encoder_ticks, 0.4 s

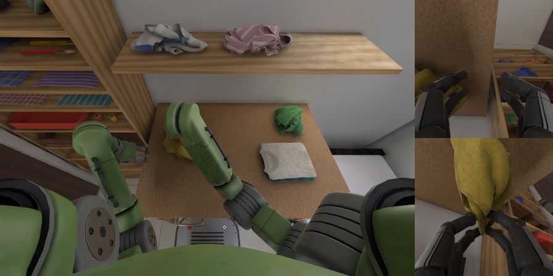R joints -44 -11 65 80 126 128 48, 467 128 1022, 48 27 -83, -57 82 -6, 2, tips 18 -9 147, 18 9 147, -18 8 147, -18 -8 147. L joints 24 -44 72 101 74 -157 -42, 377 301 947, 25 0 -97, 0 100 0, 59, tips 18 38 147, 18 -38 147, -18 -38 147, -18 38 147. Torso joints 690. Base. Head 0 57. Camera 103 2 1523, 54 0 -84, 0 -100 0
1546,1926,2791,2962,3484,3503,2595,2,18,-9,147,18,9,147,-18,8,147,-18,-8,147,2319,1548,2870,3201,2893,262,1566,59,18,38,147,18,-38,147,-18,-38,147,-18,38,147,690,0,0,2048,2047,2700

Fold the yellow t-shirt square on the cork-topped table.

1566,2084,2853,2742,3418,3641,2488,0,19,17,131,18,-28,123,-18,-29,122,-18,27,123,2320,1545,2871,3205,2894,262,1566,60,18,38,147,18,-38,147,-18,-38,147,-18,38,147,690,0,0,2048,2048,2700
